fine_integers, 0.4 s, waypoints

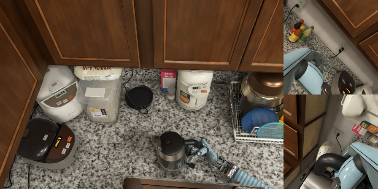R 244 -459 173, 89 39 22, 36 -92 17, 28, tips 12 18 125, 21 63 71, 6 62 68, -9 58 62, -21 57 57. L 537 11 453, 13 -99 -11, -92 -16 35, 108, tips 16 -23 126, 25 -155 127, 7 -155 127, -11 -156 122, -28 -156 103. Camera 333 62 1377, 10 -55 -83, -99 -9 -6
24390,-45857,17303,-17798,-5356,-22975,2805,1179,1826,12475,2073,6336,7104,561,6225,6842,-942,5817,6245,-2079,5678,5727,53742,1083,45256,15286,-9184,9924,10800,1609,-2284,12634,2491,-15525,12730,653,-15509,12731,-1135,-15583,12245,-2797,-15572,10312

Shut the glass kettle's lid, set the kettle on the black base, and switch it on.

24231,-45665,21656,-16970,-5295,-23667,3147,1175,1610,12389,2161,6333,6519,535,6540,6564,-970,5882,6244,-1974,5982,5264,53658,1181,45280,15279,-9177,9939,10800,1608,-2284,12634,2492,-15525,12730,655,-15508,12731,-1135,-15583,12245,-2797,-15571,10313
